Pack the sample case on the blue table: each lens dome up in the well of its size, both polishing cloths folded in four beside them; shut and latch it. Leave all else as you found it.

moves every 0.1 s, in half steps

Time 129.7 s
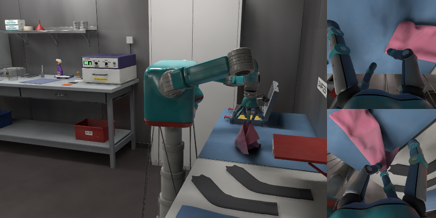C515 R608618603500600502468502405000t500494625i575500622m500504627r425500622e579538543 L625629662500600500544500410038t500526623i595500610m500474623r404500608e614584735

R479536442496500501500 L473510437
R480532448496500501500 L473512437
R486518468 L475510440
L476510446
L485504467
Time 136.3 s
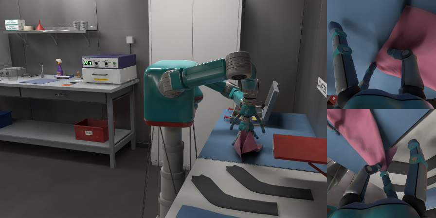C515 R605624594500600500468500405000t500494625i575500622m500504627r425500622e576541536 L619662650500600500550500413038t500525623i593500612m500474623r407500611e609601722

L499508498t500499499m500501500
L499508498t500494497i503500498m500509497r499500499
L501508497t500489495i500500499m500517493r502500501
Lt500486494i497500502m500522491r505500504
L499504498i495500504m500516494r506500504
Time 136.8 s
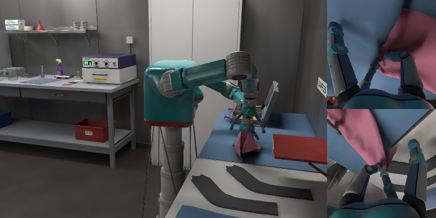C515 R605624594499600500468500405000t500494625i575500622m500504627r425500622e576541536 L619663649500600500550500413011t500514619i592500612m500489617r410500614e609601721

L498500501t500493498i495500504r504500503
L499498498t500496499i495500504m500504499r503500502
L501496497t500496500i494500504m500503500
L501496497i494500504m500503500
L501496497t500495499i494500503m500505499r499500499
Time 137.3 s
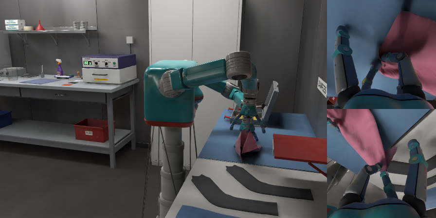C515 R605624594500600500468500405000t500494625i575500622m500504627r425500622e576541536 L619663649500600500550500413001t500509618i584500618m500494616r417500619e609601720

L501498497t500494498i495500503m500506498
L501498497t500493498i496500502m500507498
L501498497t500492497i495500502m500508497
L502498496i497500502
L502496499t500492497i497500501m500510496
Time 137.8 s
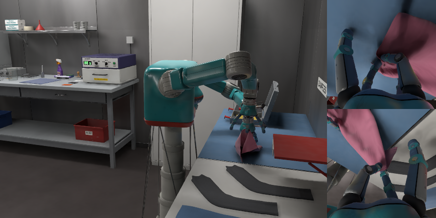C515 R605624594500600500468500405000t500494625i575500622m500504627r425500622e576541536 L620662648500600500550500413000t500507620i578500621m500494618r419500620e609601719

L500492500t500492496i497500501m500510495
L500488500i499500500m500511495
L500486500t500492495i499500500m500511494
L500478500
L497470499t500491495m500511493
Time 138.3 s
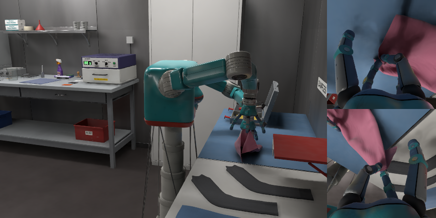C515 R605624594499600500468500405000t500494625i575500622m500504627r425500622e576541536 L620659648500600500550500413000t500507621i575500622m500494619r419500620e610599720

L497468499
L498470501
L498478501
hold
Lm500512493
hold
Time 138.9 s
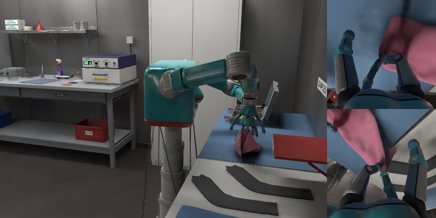C515 R605624594499600500468500405000t500494625i575500622m500504627r425500622e576541536 L620654648500600500550500413000t500507621i575500622m500494619r419500620e611597720

R499494503t500518490m500474485 L502494503
R510480512t500518489m500473484 L514468517
R521466522m500472483 L528440532
R526458528 L532428538
R526458526e510482527 L534428540
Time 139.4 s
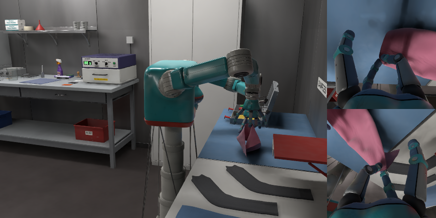C515 R609618598499600500468500405000t500494625i575500622m500504627r425500622e577538539 L625644654500600500550500413000t500507621i575500622m500494619r419500620e613591725

R526458526e509478528 L535428539
R525458527t500519488 L535426539
R526458528 L534426540
R526458526 L534428540
R526458526 L534428540
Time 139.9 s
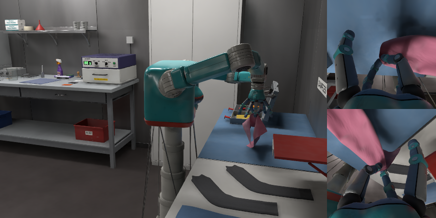C515 R618606606499600500468500405000t500494625i575500622m500504627r425500622e580534547 L636623665500600500550500413000t500507621i575500622m500494619r419500620e615579734

R525458527 L534428540
R525460527 L534426540e499446524
R528458527 L532428538e498440523
R526458526 L532428538e495436522
R525458527e503494519 L534428540e495442518
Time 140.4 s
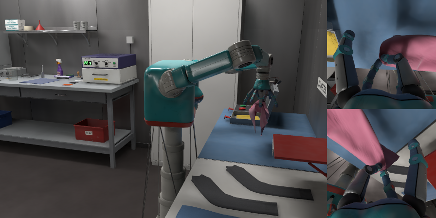C515 R625596613499600500468500405000t500494625i575500622m500504627r425500622e583531555 L646603676500600500550500413000t500507621i575500622m500494619r419500620e614564740

R525458527e508490533 L535426539e492442513
R526460526 L532430538e491442511
R524460525 L531430537e490446507
R521464525 L528436535e491454504
R514474515 L517458522e492468503
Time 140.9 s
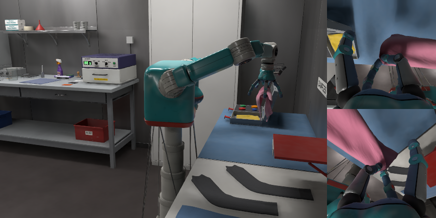C515 R632586620499600500468500405000t500494625i575500622m500504627r425500622e585529565 L655586686500600500550500414000t500507621i575500622m500494619r419500620e612549743

R506488506 L507480510500500500500
hold
hold
hold
hold
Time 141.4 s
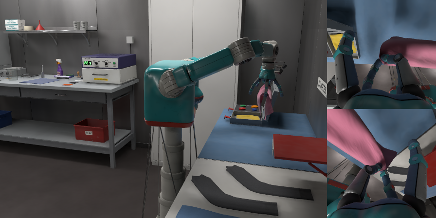C515 R633585620499600500468500405000t500494625i575500622m500504627r425500622e585529567 L655585687500600500550500413000t500507621i575500622m500494619r419500620e611548743

hold
hold
hold
hold
hold
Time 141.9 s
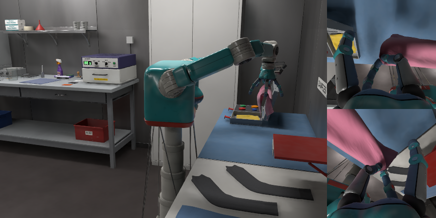C515 R633585620499600500468500405000t500494625i575500622m500504627r425500622e585529566 L655585687500600500550500413000t500507621i575500622m500494619r419500620e611548743

hold
R513522494 L514524496
R527550490 L529550490
R536562489 L537562487
R536562489 L536562489
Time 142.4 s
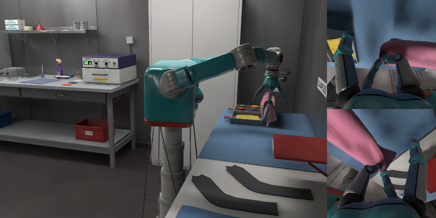C515 R638594618499600500468500405000t500494625i575500622m500504627r425500622e587535567 L661594685500600500550500414000t500507621i575500622m500494619r419500620e614552739

R523562492 L523562492
R509562496 L511562495
R488558503 L489560505
R466556510 L467556512
R452552515 L453550516
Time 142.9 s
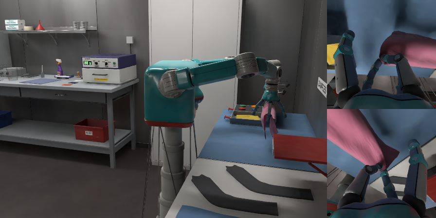C515 R637613618499600500468499405000t500494625i575500622m500504627r425500622e590544567 L660613685500600500550500413000t500507621i575500622m500494619r419500620e614561740

R449548517 L451548516
R451550516e501508494 L451550516
R452550515e503508501 L453552516
R452550517 L453552516
R449550517 L452550517
